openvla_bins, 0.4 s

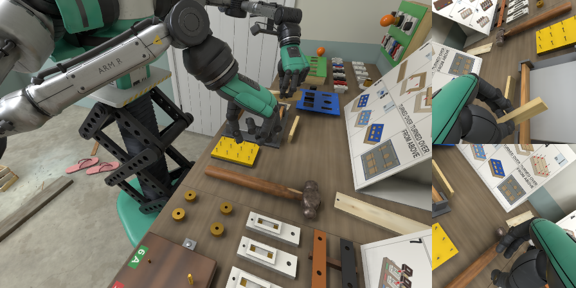R 66 -14 405, 2 78 62, 100 -1 -1, 24, tips 15 27 125, 24 67 126, 6 66 125, -10 40 66, -21 39 60. L 216 -162 654, 3 78 62, -10 -62 78, 5, tips 15 -35 124, 24 -54 126, 6 -56 125, -10 -42 56, -22 -42 51. Base. Camera 1185, -2 -78 -62

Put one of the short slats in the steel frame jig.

128 128 128 128 128 128 63 128 128 128 128 128 128 128 128 128 128 128 128 128 128 128 107 113 147 131 175 165 0 128 128 128 128 128 128 128 128 128 128 128 128 128 128 128 128 128 128
